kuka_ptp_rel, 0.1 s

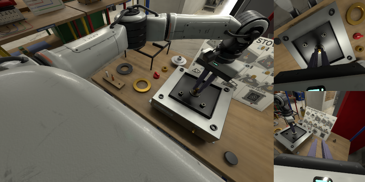R joints 122 102 -98 127 -80 56 0, 456 -336 1113, 73 39 -56, 47 -88 0, 19. L joints 90 6 -87 65 -91 94 -139, 529 9 923, -1 0 -100, 31 95 0, 13. Torso joints 342. Base. Camera 127 46 1301, 46 37 -81, 63 -78 0

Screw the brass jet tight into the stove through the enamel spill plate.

L: PTP_REL {A1 -0.02, A2 0.06, A3 0.04, A4 0.19, A5 -0.02, A6 -0.08, A7 0.21}
L: GRIP(31.4)
